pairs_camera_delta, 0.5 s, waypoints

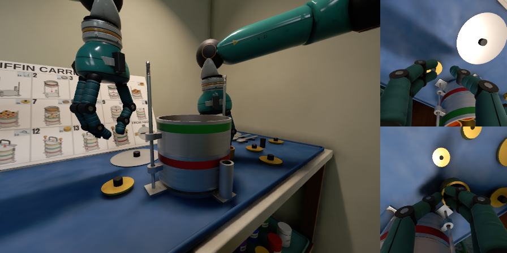R 76 52 383, 10 98 15, 99 -9 -8, 3, tips 0 -10 145, 12 9 147, -12 10 146. L -153 4 269, 0 99 16, 40 -15 90, 20, tips 0 19 146, 12 -18 147, -12 -19 146. Base. Head -22 9. Camera 153, 0 -99 -16

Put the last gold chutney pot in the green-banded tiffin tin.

R: position x=-22 y=-104 z=-12 rotation rx=-0.5 ry=-28.5 rz=-3.1 grip=-3 thumb thumb_x=+0 thumb_y=+12 thumb_z=-6 index index_x=+0 index_y=-10 index_z=-4 middle middle_x=+0 middle_y=-8 middle_z=-4 | L: position x=+0 y=+0 z=+0 grip=+1 thumb thumb_x=+0 thumb_y=+0 thumb_z=+0 index index_x=+0 index_y=+0 index_z=+0 middle middle_x=+0 middle_y=+0 middle_z=+0 | base forward=+0 left=+0 turn_left=+0.0
